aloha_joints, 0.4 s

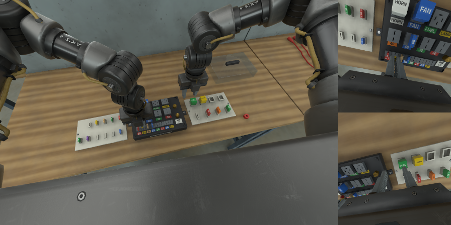R joints 103 22 -116 113 -66 3 -5, 468 -165 96, 0 0 -100, 7 -100 0, 42. L joints 100 4 -113 126 -66 -4 32, 359 66 80, 0 1 -100, 6 -100 -1, 4. Torso joints 745. Base. Camera 115 -13 602, 47 -8 -88, -16 -99 0
[1.740, 0.077, -1.975, 2.196, -1.157, -0.078, 0.559, 0.04, 1.792, 0.380, -2.030, 1.973, -1.147, 0.049, -0.083, 0.38, 0.745, 0.000, 0.000, 0.000]

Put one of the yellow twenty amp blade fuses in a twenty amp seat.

[1.715, 0.071, -1.987, 2.180, -1.154, -0.104, 0.548, 0.00, 1.744, 0.447, -2.066, 1.971, -1.127, -0.011, -0.155, 0.38, 0.745, 0.000, 0.000, 0.000]
